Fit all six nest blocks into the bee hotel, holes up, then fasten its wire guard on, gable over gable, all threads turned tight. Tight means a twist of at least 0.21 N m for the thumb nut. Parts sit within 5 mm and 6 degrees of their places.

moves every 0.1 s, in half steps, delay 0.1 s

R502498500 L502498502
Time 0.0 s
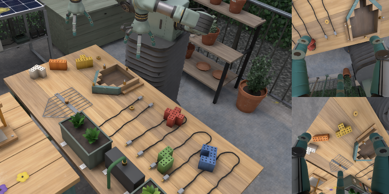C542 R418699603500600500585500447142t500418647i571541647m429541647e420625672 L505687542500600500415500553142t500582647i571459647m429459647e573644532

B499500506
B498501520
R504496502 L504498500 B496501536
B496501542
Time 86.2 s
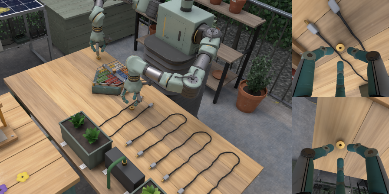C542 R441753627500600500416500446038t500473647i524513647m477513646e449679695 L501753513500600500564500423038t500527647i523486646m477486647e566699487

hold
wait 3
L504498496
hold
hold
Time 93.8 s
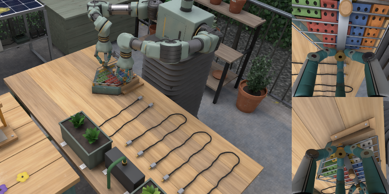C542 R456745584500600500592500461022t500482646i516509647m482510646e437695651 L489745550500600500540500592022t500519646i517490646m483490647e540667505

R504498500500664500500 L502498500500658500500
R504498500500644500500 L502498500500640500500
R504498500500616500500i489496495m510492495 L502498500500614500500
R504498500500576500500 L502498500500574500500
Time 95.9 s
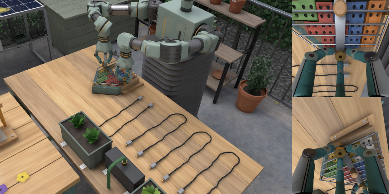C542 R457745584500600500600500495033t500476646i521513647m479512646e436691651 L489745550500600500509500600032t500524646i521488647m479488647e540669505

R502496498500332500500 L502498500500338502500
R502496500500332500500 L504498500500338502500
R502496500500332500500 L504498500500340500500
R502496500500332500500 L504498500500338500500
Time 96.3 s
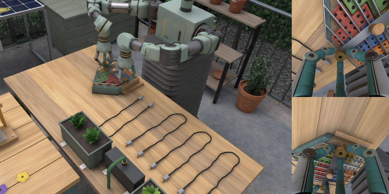C542 R456745584500600500568500573033t500475647i521513647m479512646e436685651 L489744550499600500432500573033t500525646i521488647m479487647e540673504

R504498500500332500500 L502498500500338500500
R504498500500332500500 L502496500500338502500
R504498500500332500500 L502498500500338502500e501546494
R504496500500332500500 L504498500500340502500
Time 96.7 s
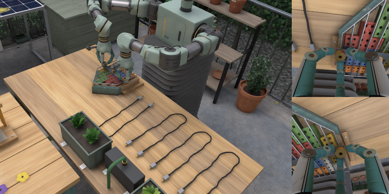C542 R457745584500600500489500599033t500475647i521513647m479512646e436680651 L489744550500600500400500499033t500525646i521488647m479487647e540678503

R502496500500332500500 L504498500500340500500
R502496500500332500500 L504498500500338500500
R502498500500332500500 L502498500500338500500
R502498500500332500500 L502498500500338502500
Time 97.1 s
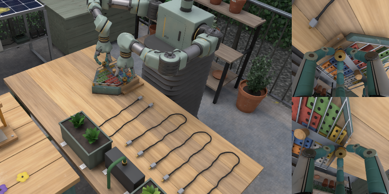C542 R457745584500600500417500555033t500475647i521513647m479512646e437676651 L489744550500600500434500425033t500525646i521488647m479487647e540685502

R502496500500332500500 L502498500500338502500
R502496500500332500500 L502498500500338502500
R502496500500332500500 L504498500500338500500
R504498500500336500500t500504500i496497500m503499500 L504498500500344500500t500496500i496502500m504503500
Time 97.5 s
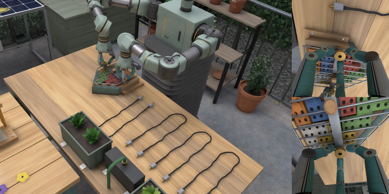C542 R456745584500600500404500472033t500475647i521513647m479512646e437671650 L489745550500600499511499401033t500525647i521488647m479487647e540691503

R504498500500356500500t500505500m504498500 L504498500500362500500t500495500m505503500
R504496500500386500500t500505500i496497500m504498500 L502496500500390502500t500495500i496503500
R502496500500428502500t500505500i495497500m504498500 L502498500500430502500t500495500i495503500m505503500
R502496500500468502500t500499500i495497500m500501500 L502498500500468502500t500499500i497501499m503502499
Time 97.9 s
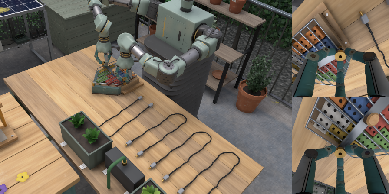C542 R457745584500600500447500415025t500480647i518510647m481510647e438668650 L489744550500600499573500431025t500521647i518490647m483490647e540696503

R502498498500506502500t500502499i496498498m504499498 L502498500500508500500t500495498i493503497m506504497
R502498498500540500500t500506497i493496495m509496496 L502498500500540500500t500492496i489505494m510506494e500498500
R502498500500584500500t500508497 L502498500500584500500t500491496i488506494m511507494
R502496500500622500500 L502498500500620500500i489507494
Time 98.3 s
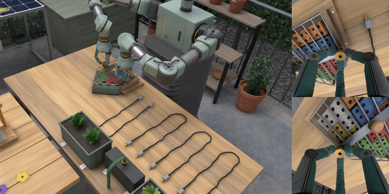C542 R457745584500600500445500416023t500480647i516509646m482510646e438669650 L489745550500600499571500430022t500520647i517490647m484491647e540696503

R502496500500648500500m507495497 L504496500500648500500t500493497i492506496m509504496
R504496500500662500500t500506498i492497497m506495497 L504496500500662500500t500495498i494505497m507502497
R502496498500668500500 L502496498500668500500i494506497
R504496500500670500500t500507497i491497496m507494496 L502496498500670500500
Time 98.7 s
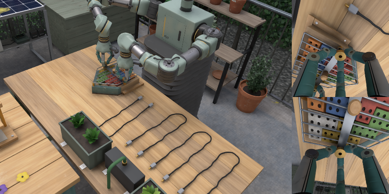C542 R456745584500600500403500474023t500481646i517509646m483510646e437673650 L489745550500600499506500400022t500520647i517489647m484491647e540689503

R504496500500670502500i490496496m509493496 L502496498500670500500t500494497i493506496m508503496
R504496500500670502500t500508496i489495495m510493495 L502498498500670500500t500493497i491507495m509504496
R504498500500670502500 L502498498500670500500i490508494m510505495
R502496500498670500500i488495495 L502496500500670500500t500493497m510506495e497460506
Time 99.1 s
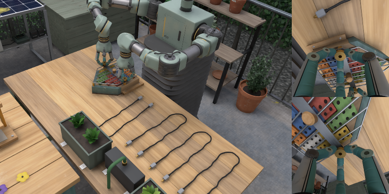C542 R456745584500600500419500558022t500481646i517509646m483510646e437677650 L489745550500600500427500432022t500519646i517489647m484490646e541681502

R504496500498670500500t500507497m510492495 L502496500500670500500
R504496500498670500500 L502496500500670500500
R504496498500672500500 L502496498500670500500i491509495m511505495
R504496498500672500500 L502496498500670500500
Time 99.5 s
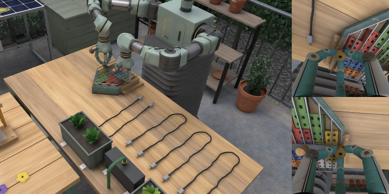C542 R456745584500600500493500600022t500481646i517509647m483510646e436683651 L489745550500600500401500513022t500519646i517489646m484491646e540675503

R504496498500672500500 L502496498500670500500
R504496498500670500500 L502496500500670500500
R504496498500670500500 L500496500500670500500
R504496498500670500500 L500496500500670500500e497478508
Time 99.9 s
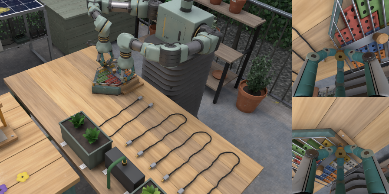C542 R456745584500600500573500569022t500481646i517509647m483510646e436688651 L489745550500600500446500584022t500519646i517490646m484491646e540670505

R504496498500670500500 L500496500500670500500
R504498498500670500500 L502496500500672500500
R502498498500670500500 L502496500500672500500
R502496498500670502500 L502496500500672500500
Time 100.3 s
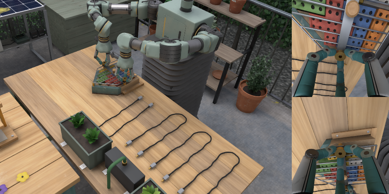C542 R457745584500600500599500488022t500481646i517509647m483510646e437694651 L489745550500600499531500595022t500520646i517490646m484491646e540666506

R502496498500670502500 L502496502500670500500
R502496498500666502500 L502496502500666500500
R502496498500644500500i487497494m508493495 L502496502500644500500
R502496498500616500500 L502496502500616500500
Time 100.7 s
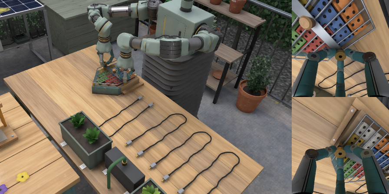C542 R457745584500600500555500416022t500481646i517509647m483509646e437700650 L489745550500600499593500537022t500520646i517490646m484491646e540663507

R502496498500576500500 L502496500500576500500
hold
hold
Li493507496m509503496
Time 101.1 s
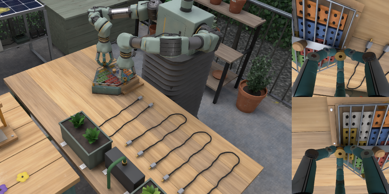C542 R457745584500600500517500401022t500481646i516509646m482509646e438703649 L489745550500600499600500497022t500520646i517490646m484491646e540662508

hold
hold
R502496498498496500500t500506498i492497497m507496497 L504496502500498500500t500494498i494506497m506502497
R502496498498490500500t500502499i497499499m503498499 L504496502500492500500t500498499i498502499m502501499
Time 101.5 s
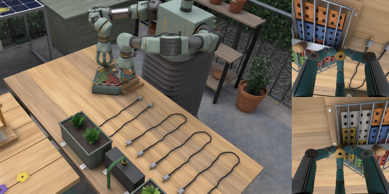C542 R457745584500600500515500401022t500481646i516510646m482509646e438703649 L489745550500600499600500496022t500520646i517491646m484491646e540662508

R502496498500474502500t500499500i501500500m499500500 L504496502500476500500t500501500i501500500m499500500
R502496500500452502500t500498500i502501500m498501500 L502496500502454500500t500502500i502499500m498499500
R502496500500414502500t500497500i503502500m497502500 L502498500502414500500t500503500i503498500m498499500
R502498500500378500500 L502498498500378500500t500503500m498499500
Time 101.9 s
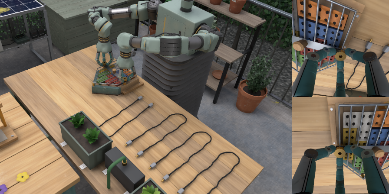C542 R457745584500600500529500404027t500478647i518510647m481509646e438701649 L489745550500600500600500509027t500522647i519490647m482490647e540662507

R502498500500350500500m499501500 L504498500500352500500
R502498500502338500500i502501500m500501500 L504498500500338500500t500501500e501528490
R502496500500332500500t500499500m500501500 L504496500500332502500m498499500
R504496500500332500500 L504498500500330502500i501499500
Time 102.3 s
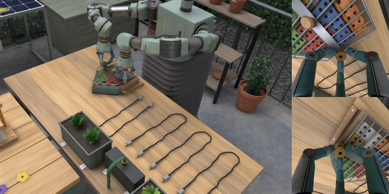C542 R456745584500600500586500449031t500476647i520512647m479511646e437695650 L489745550500600500568500574031t500525647i521488647m480489647e540665506

R504496500500330500500m499501500 L504498500500330502500
R504496500500330500500 L502498500500330500500
R502496500500330502500 L504496500500330500500
R502496500500330502500 L502496500500330500500
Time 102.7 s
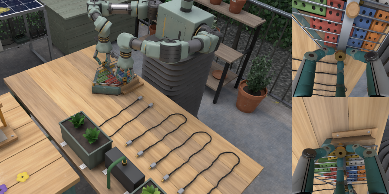C542 R457745584500600500594500533033t500476647i521512647m479512646e436689651 L489745550500600500486500599033t500525647i521488647m479488647e540669505

R502498500500330502500 L502496500500330500500e501538490
R504498500502330500500 L502498500500330502500
R504498500502330500500 L504498500500330502500
R502496498502330500500 L504498500500330500500
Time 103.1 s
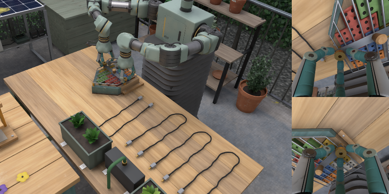C542 R456745584500600500534500594033t500475647i521512647m478512646e436683651 L489744550500600500415500553033t500525647i522488647m479488647e540674503

R502496500500330500500 L504498500500330500500
R502496500500330500500 L502498500500330500500
R502496500500330500500 L502498500500330500500
R504498500500330500500 L502498500500330500500
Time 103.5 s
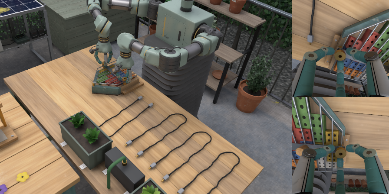C542 R456745584500600500450500586033t500475647i521512647m478512646e437678651 L489745550500600500405500468033t500525647i522488647m479488647e540680503

R504498500500330500500 L504498500500328500500
R502498500500330500500 L504498500500328500500e500548498
R502496500500330500500 L504498500500330500500
R502496500500330500500 L502498500500330500500
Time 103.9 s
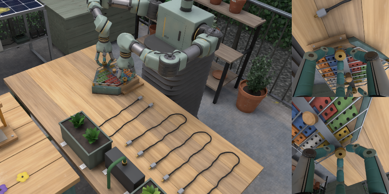C542 R457745584500600500401500516033t500475647i521512647m478512646e437674650 L489745550500600500465500407033t500525647i522488647m479488647e541686502

R502496500500330500500 L502498500500330500500
R502496500500334502500t500505500i496498500m503499500 L502496500500334500500t500496500i496502500m504502500e497556508
R504498500500354502500m504498500 L504498500500356500500t500495500m505503500
R504496500500384502500t500505500i496497500 L504498500500384500500t500495500i495503500m505503500
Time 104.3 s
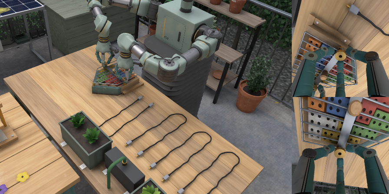C542 R456745584500600500424500435030t500478647i519511647m479512646e438670650 L489745550500600500549500413030t500523647i520488647m480489647e540694503

R502498500500428500500t500500499i495497500m504498501 L504498500500428500500t500495500i495503500m505503500
R502498500500468500500m504498500 L502498500500468500500t500500499i498501500m501500500
R502498500500508500500t500504499i497498499m503499499 L502498500500508500500t500496498i496502498m506503497
R502498500500540500500t500509497i494496496m506497496 L502498500500540500500t500493496i491504495m510506494
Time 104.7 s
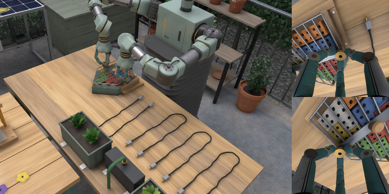C542 R456745584500600499454499411025t500478646i517509647m482510647e438668650 L489744550500600500578500438025t500521647i518490647m483490648e540697503

R504498500500584500500i493496496m507497496 L502498500498584500500t500490496i488506494m512508493
R502498500500620500500m507496496 L504498500500620500500
R502496498500648500500t500507498i492496496 L504498500500648500500i490506495m512506495
R502496498500662500500m506495497 L502496500500662500500
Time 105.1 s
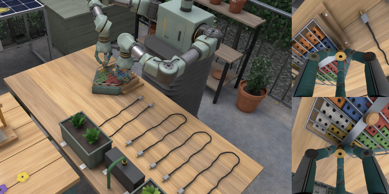C542 R456745584500600500422500437023t500480646i517509647m483510646e438671650 L489745550500600500546500411022t500520646i516490646m483492646e540692503

R502496498500668500500i491496496 L502496500500668500500i490507495
R502496500500670500500t500508497m508494496 L502496500500670500500
R502496500500670500500i490494495m510494495 L502496500500670500500
R502496500500670500500t500509496m511493494 L502496498500670500500
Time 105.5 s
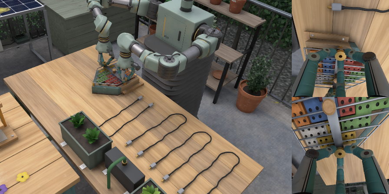C542 R456745584500600500402500518023t500481647i516510646m482510646e437675651 L489745550500600500463500407022t500520646i517490647m484491647e540684503

R504498498500670500500 L502498500500670500500
R504496498500670500500i489494494 L502498500500670500500e500464504
R504496498500670502500t500508497e498528496 L502498500500670500500
R504496498500670502500 L502498500500670500500
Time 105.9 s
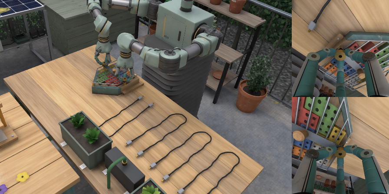C542 R456745584500600500451500587022t500482646i516510646m483510646e436680651 L489745550500600499405500469022t500519646i517490647m484491647e540678503

R504496498500670502500 L502496500500670500500
R504496498500672500500 L502496500500670500500
R504496498498672500500 L502498500500670500500
R504496498498670500500 L502498500500672500500
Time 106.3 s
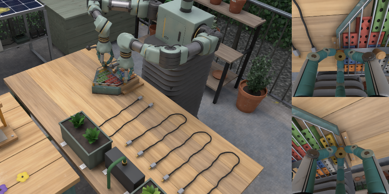C542 R456745584500600500536500593022t500482646i517510646m483511646e436685651 L489745550500600499416500554022t500519646i517490647m484491647e540672504

R504496498498670500500 L502498500500672500500
R504496498500670500500 L502498500500672500500
R504496498500670500500 L502498500500670500500
R504496498500670500500 L502498500500670498500
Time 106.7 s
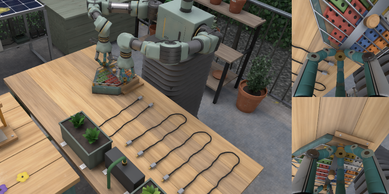C542 R456745584500600500595500532022t500482647i517510647m484510646e436690651 L489745550500600499488500599022t500519646i517490647m483491647e540668505

R504496498500670500500m508493495 L502498500500670498500
R502496498498670500500 L502498500500670500500
R502496498498670500500i486495494m508493496 L502496500500670500500i490508494m513506493
R502496498498666500500 L502498500500666500500
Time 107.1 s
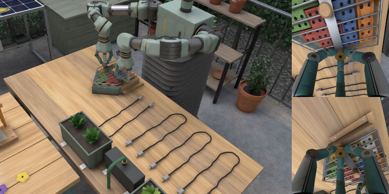C542 R456745584500600500585500447022t500481647i517509646m484510646e437696650 L489745550500600500569500573022t500519646i516490646m483491647e540664507

R502496498500644500500 L502498500500646500500
R502496496500616500500 L502498500500616500500
R502496496500576500500 L504496500500576500500
hold
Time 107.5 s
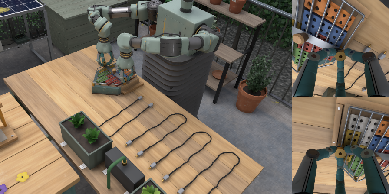C542 R457745584500600500528500404022t500481647i516510646m483509646e437701649 L489745550500600500600500508022t500519646i516490646m483491647e540662508

Ri488494494m510495495
R502496498
hold
hold
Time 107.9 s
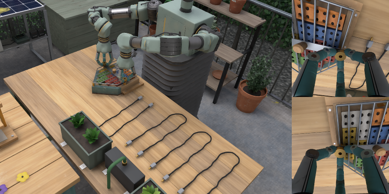C542 R456745584500600500515500401022t500481647i517509646m483509646e438702649 L489745550500600500600500496022t500519646i517490646m483491647e540662508

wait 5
R502496498500496502500t500504498i494497497m505498498 L504496500500498500500t500496498i495504497m507503497
R502496498500490502500t500499500i499500500m501500500 L504496500500492500500t500501500i499500500m501500500
R502496498500474502500t500499500i501501500m499501500 L504496500500476500500t500502500i501499500m499499500
R502496498500452500500t500498500i502501500m497501500 L504496500500454500500t500503500i502499500m498499500
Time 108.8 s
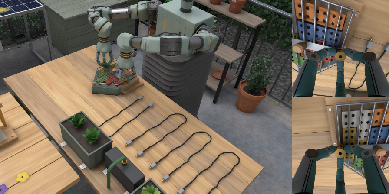C542 R456745584499600500519500402025t500479647i518510647m482510646e437702649 L489745550500600500600500499025t500521647i518489647m482490647e540662508

R502498498500414500500t500497500i503502500m496502500 L502496500500414500500t500503500i503499500m497499500
R502498500500378500500 L502498500500378500500i503499500e499522490
R504498500500352500500t500498500m499501500 L502498500500352500500i502499500
R504496500500338500500t500498500 L504498500500338500500t500501500m498499500
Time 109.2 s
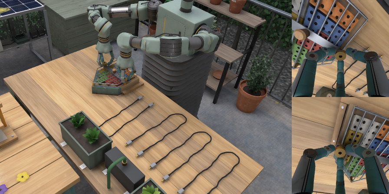C542 R456745584500600500565500424032t500476647i521511647m479511646e437697650 L489745550500600500587500549031t500524647i521488647m480489647e540663507

R504498500500332500500 L502498500500332502500m499499499
R502498500500330500500t500500499m500501500 L502498500500330502500
R502498500500330502500 L502498500500330502500
R502496500500330502500i501501500 L502498500500330502500
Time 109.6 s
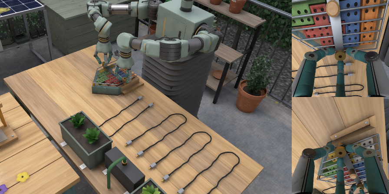C542 R456745584500600500600500501032t500475647i521512647m479512646e436691651 L489745550500600500519500598032t500524647i521488647m479488646e540667506

R504496500500330502500 L504498500500330500500i501500500
R504496500502330500500 L504498500500330500500
R504496500502330500500 L504498500500330500500
R502496500502330500500 L502498500500330502500e501538492
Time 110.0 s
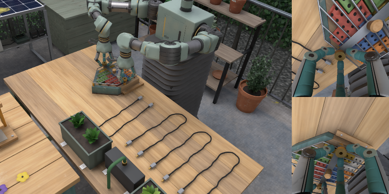C542 R457745584500600500563500578033t500475646i522512647m479512646e436685651 L489745550500600500437500577033t500524647i522488647m479488646e540671504

R502496500500330500500 L502498500500330502500
R502498500500330500500 L502496500500330502500
R502496500500330500500 L504496500500330500500
R502496500500330502500 L504496500500330500500
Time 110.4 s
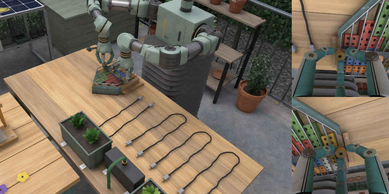C542 R456745584500600500480500598033t500475646i522513647m479512646e436680651 L489745550500600500400500501033t500524647i522488647m479488646e540676503

R504496500500330502500 L504498500500328500500
R504498500500330500500 L502498500500328500500e498546498
R504498500500330500500 L502498500500330500500
R502498500500330500500 L502498500500330500500
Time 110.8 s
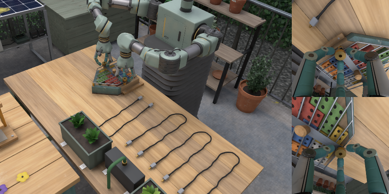C542 R457745584500600500412500547033t500475646i522513647m479512646e437676650 L489745550500600500436500423033t500524647i522488647m479488646e540682503

R502496500500330500500 L502498500500330500500
R502496500502330502500 L504498500500330500500
R502496500502330502500 L504498500500330500500e500552502
R502496500500334502500t500503500i496498499m503498500 L504498500500334500500t500496500i496502500m503501500
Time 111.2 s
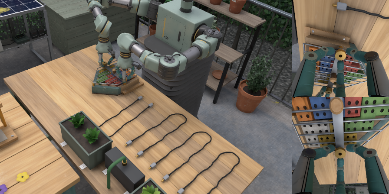C542 R456745584499600500407499462033t500475646i522513647m479512646e438671650 L489745550500600500518500402033t500524647i522488647m479488646e540689502

R504498500500356500500t500504500i495497499 L502498500500356500500t500495500i495502500m504502500
R502498500500384500500t500504501i495497500 L502498500500384500500t500495500
R502498500502428500500t500502500i496498500m503498500 L502498500498428500500t500500499i495502500m504502500
R502496500500468500500t500499500i496498500m504498500 L504498500500466500500t500501500i495503500m504502500
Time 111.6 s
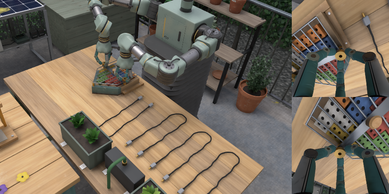C542 R456745584500600499451499413026t500478647i517510647m482511646e438668650 L489745550500600500575500434025t500521647i518490647m482489647e540695503

R502496500500508500500i500499500m501499500 L504498500500508500500t500497499i498501499m502501499
R504498500500540500500t500505498i496497498m503499498 L504498500500540500500t500493498i494503496m506503497
R504498500500584500500t500509497i492495496m507496496 L504498498500584500500t500490497i490505494m510506495
R504498500500620500500t500511496i488493494m510494495 L502498500500622500500t500491496i489507494m511506494
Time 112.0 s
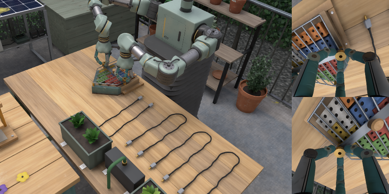C542 R456745584500600500441500419024t500479646i517509647m483510646e438669650 L489745550500600500567500426023t500520646i516490646m482490647e540694503

R502496498500648500500e496518498 L502496500500650500500m512506494e500462496
R502496498500662500500 L502496500500662500500
R502496498500668500500 L502496500500666500500m511505495
R504496498500670500500 L502496500500668500500i489506495
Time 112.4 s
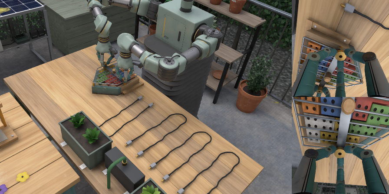C542 R456745584500600500401500485023t500480646i516509646m483510646e437672650 L489745550500600500495500400022t500519646i516491646m483490646e540687503

R504496500498670500500 L502496500502670500500
R504496498498670500500 L502496500502670500500
R504498498498670500500m511493495 L502496500502670500500
R504498498500670500500 L502496500500670500500
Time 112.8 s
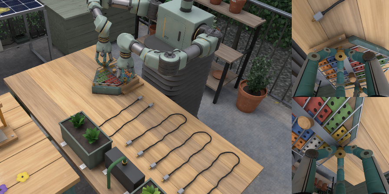C542 R456745584500600500425500566022t500481646i516510646m483511646e437676651 L489745550500600500420500440022t500519646i517491646m483490646e540680503

R504496498500670500500 L502496502500672500500
R504496498500670500500 L502496502500672500500
R504496498500670500500 L502496502502670500500
R504496498498670500500 L502496502502670500500
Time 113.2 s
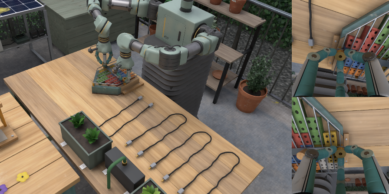C542 R456745584500600500503500600022t500481646i517510647m484511646e436681651 L489745550500600499403500524022t500519646i517490647m483490646e540674504

R502496498498672502500t500507497i488494494m509492495 L504496500502670500500
R502496498500672502500 L504496500500670500500i489506495m511505495
R502496498500670500500 L504496500500670500500
R502496496500670500500 L504496500500670500500e497484506
